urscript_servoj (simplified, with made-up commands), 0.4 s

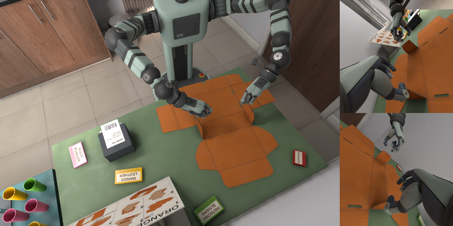R joints 122 30 50 77 10 -31 -73, 631 -84 89, 16 24 -96, 48 83 29, 22, tips 14 15 90, 14 63 91, 5 37 62, -8 34 56. L joints 123 33 49 77 10 -34 -74, 629 108 96, 16 -25 -95, -47 83 -30, 23, tips 14 -15 91, 14 -63 91, 5 -37 63, -8 -34 56. Torso joints 518. Base. Camera 1023 -252 821, -51 5 -86, 24 97 -9
right: servoj([2.1278, 0.5266, 0.8697, 1.3388, 0.1732, -0.5443, -1.2728])
right: rq_move(185)
right: set_thumb([0.014, 0.015, 0.090])
right: set_index([0.014, 0.063, 0.091])
right: set_middle([0.005, 0.037, 0.062])
right: set_ring([-0.008, 0.034, 0.056])
left: servoj([2.1465, 0.5776, 0.8542, 1.3379, 0.1692, -0.5944, -1.2958])
left: rq_move(183)
left: set_thumb([0.014, -0.015, 0.091])
left: set_index([0.014, -0.063, 0.091])
left: set_middle([0.005, -0.037, 0.063])
left: set_ring([-0.008, -0.034, 0.056])
set_torso([0.518])
set_base([0.000, 0.000, 0.0000])

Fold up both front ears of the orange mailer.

right: servoj([2.3076, 0.8021, 0.7599, 1.6887, 0.2073, -0.4801, -1.3475])
right: rq_move(184)
right: set_ring([-0.008, 0.033, 0.055])
left: servoj([2.3467, 0.8527, 0.7276, 1.6696, 0.2201, -0.5510, -1.3865])
left: rq_move(182)
left: set_index([0.013, -0.063, 0.092])
left: set_middle([0.006, -0.037, 0.062])
